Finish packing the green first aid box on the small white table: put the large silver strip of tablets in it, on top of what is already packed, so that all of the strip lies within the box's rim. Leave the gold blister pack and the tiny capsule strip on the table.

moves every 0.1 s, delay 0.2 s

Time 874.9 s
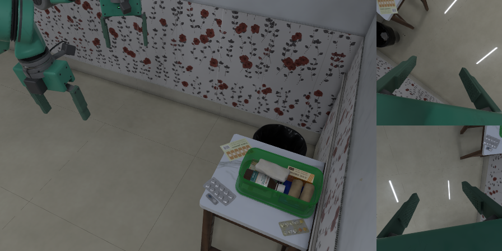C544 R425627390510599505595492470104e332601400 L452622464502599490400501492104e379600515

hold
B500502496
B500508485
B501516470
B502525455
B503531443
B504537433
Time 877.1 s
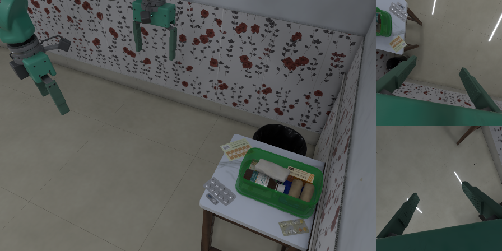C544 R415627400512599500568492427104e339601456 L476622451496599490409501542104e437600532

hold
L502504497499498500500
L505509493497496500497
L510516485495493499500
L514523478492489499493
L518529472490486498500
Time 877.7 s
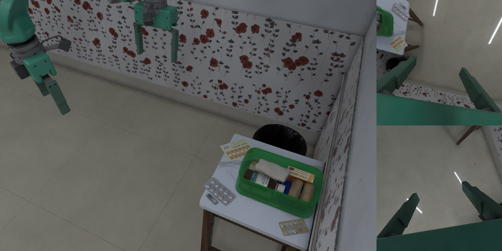C544 R415627401512599500568492427104e339601456 L478626448497599486407503538104e438605531

L520532470489485498493
L520533470489484498500
L521533470489484499497
L521533470488484498500
L521533470488484498497
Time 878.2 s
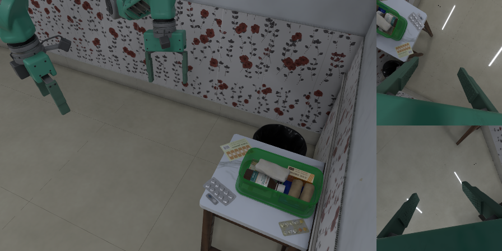C544 R415627400512599500568492427104e339601456 L488642432506595468401510509091e439617528

L521533471488484498500
L521534471489484498497
L522534471488484498500
L522533471488484498497
L522533472488484498500
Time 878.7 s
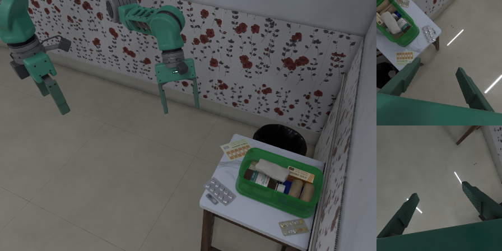C544 R415627400512599500568492427104e339601456 L499659417520586454403511480083e439619528

L521533473489484498497
L521533473489484498500
L521532473489485498497
L522533473489485497500
L522533473489484497500
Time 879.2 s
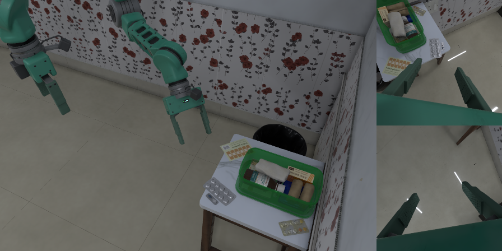C544 R415627400512599500568492427104e339601456 L509673405534577446411508455075e443622522

L520531475490485498500
L518528478491487498497
L513521485493491498500
L507513492496494499500
L503507497
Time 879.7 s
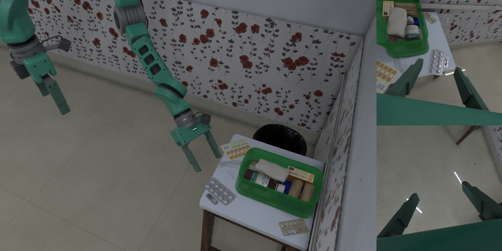C544 R415627400512599499568492427104e339601456 L518686393549567444424501435072e448623512

hold
L501501500
hold
hold
hold
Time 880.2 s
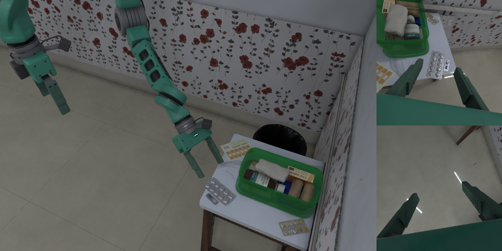C544 R415627400512599500568492427104e339601456 L519688392551566444426500433072e449623510

L501507499500500500497
L503514497500500500492
L506525495
L508530493
L506530495
L504523496
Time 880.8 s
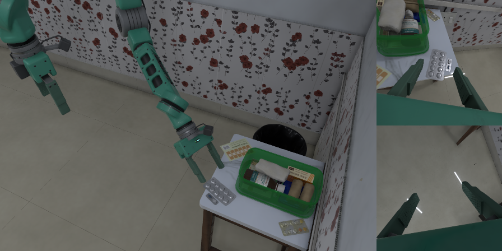C544 R415627400512599500568492427104e339601456 L522698390551566444426500433064e451623506

L502519498
L501515499
L500509500
hold
hold
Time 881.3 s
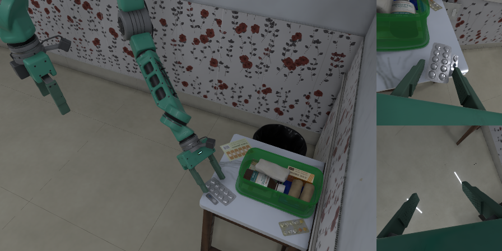C544 R415627400512599500568492427104e339601456 L522705389551565444426500433064e453622501

L500503501500499500488
hold
hold
hold
hold
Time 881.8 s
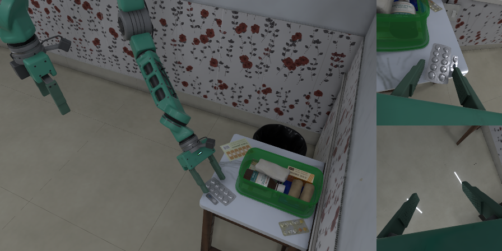C544 R415627400512599500568492427104e339601456 L523705389551565444426500432063e454622501

hold
L499502501
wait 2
L499497501
L500491501
L500479500499500499500
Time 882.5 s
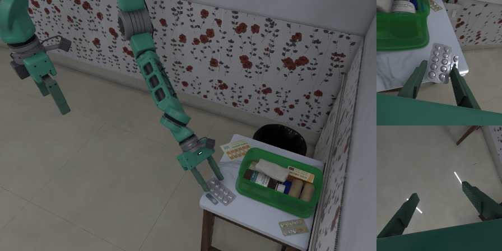C544 R415627400512599500568492427104e339601456 L522705389551565444426500432053e453622501

L502469499
L503459499498500498500
L506454499497498497500
L508456500496496496500
L510462500496495496500
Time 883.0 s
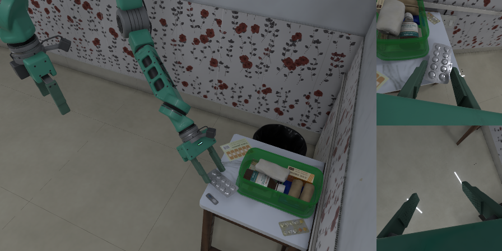C544 R415627400512599500568492427104e339601456 L524687389554562443427500431053e451623507

L509474501497496497500
L506483501498497498500
L503493501
hold
hold
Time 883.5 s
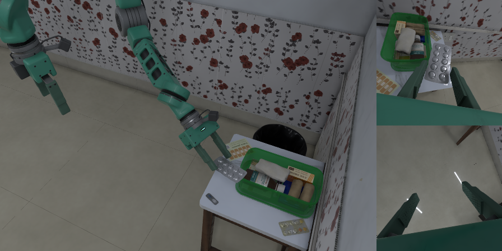C544 R415627400512599500568492427104e339601456 L527677389559558444431500428053e450623509

hold
L500499500
hold
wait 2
L506501501500499500500
L513502503500498500500
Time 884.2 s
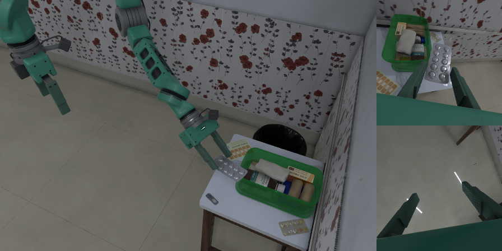C544 R415627400512599500568492427104e339601456 L527677389559557444431500428053e450623509

L526503507500495500500
L537504511500493500500
L547505514500492500500
L552505515500491500500
L549506514500491500500
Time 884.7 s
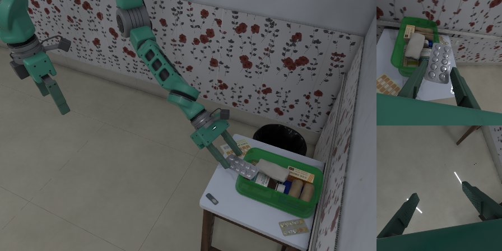C544 R415627400512599500568492427104e339601456 L541679393564558449437500422053e453622505

L542508512500492500500
L528511509500494500500
L516513506
L507514503
L503512501
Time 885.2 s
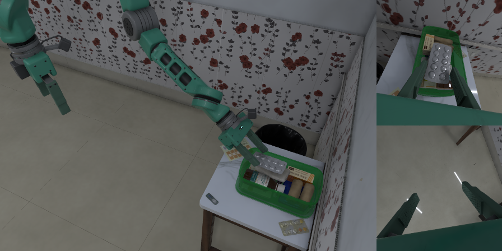C544 R415627400512599500568492427104e339601456 L559683398569558456447500415053e460620498

L501508500
hold
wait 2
L499500500500500500508
L500500500
hold
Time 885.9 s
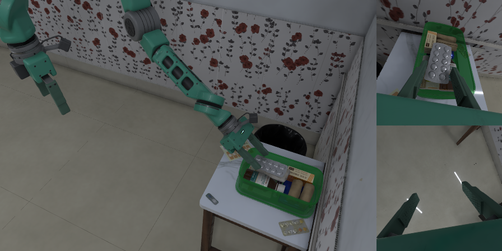C544 R415627400512599500568492427104e339601456 L560687398569558456447500415053e461620497

hold
hold
hold
hold
hold
L499497501
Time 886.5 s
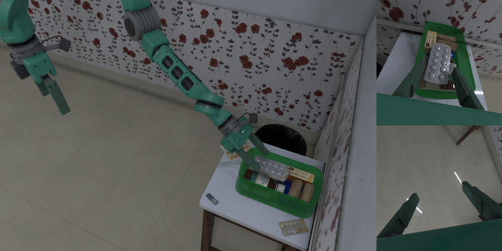C544 R415627400512599500568492427104e339601456 L560687398569558456447500415061e461620497

L497491502
L493480505501500500511
L486468508501500501500
L479462512501500502535
L474462516501500503500
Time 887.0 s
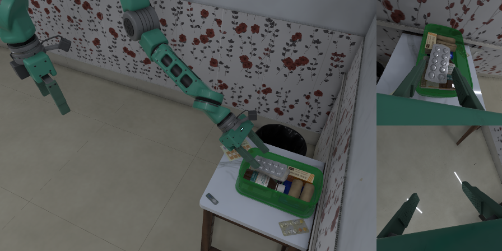C544 R415627400512599500568492427104e339601456 L558681400569558457447500415061e457621501

L476470515502500502540
L482479511501500502538
L490489506
L496494502
hold
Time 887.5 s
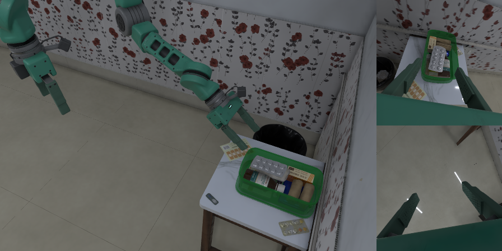C544 R415627401512599500568492427104e339601456 L547667406567561458447500415088e450622510

hold
hold
hold
hold
hold
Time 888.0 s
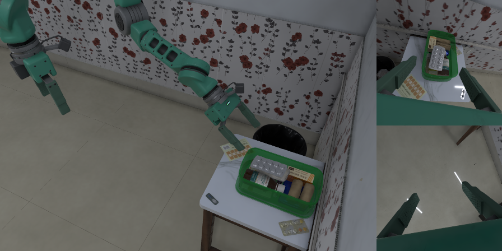C544 R415627400512599500568492427104e339601456 L547666407567561458447500415104e450622510

hold
hold
hold
hold
hold
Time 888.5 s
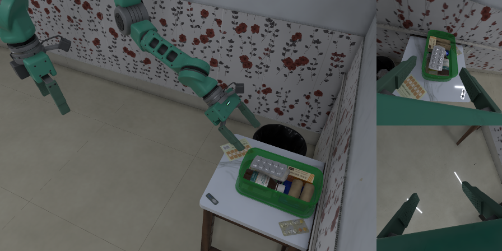C544 R415627400512599500568492427104e339601456 L547666407567561458447500415104e450622510

done
